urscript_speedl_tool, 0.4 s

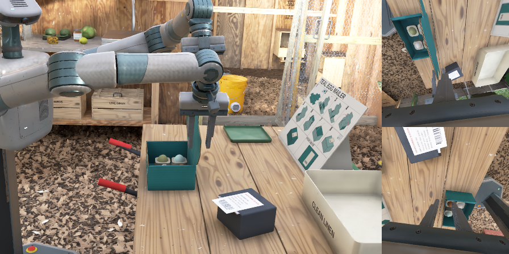R 47 483 1224, -3 94 34, -100 1 -10, 40. L 65 355 1315, 13 89 -44, 99 -8 12, 0. Base. Camera 1510, 2 33 94, 100 -5 0

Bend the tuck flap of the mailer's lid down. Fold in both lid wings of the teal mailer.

speedl(in_tool([-0.002, -0.001, 0.002, -0.01, 0.00, 0.00]), a=5) # right
rq_move(255) # right
speedl(in_tool([0.009, -0.097, 0.018, -0.07, 0.00, 0.03]), a=5) # left
rq_move(255) # left
set_base([0.000, 0.000, 0.000])
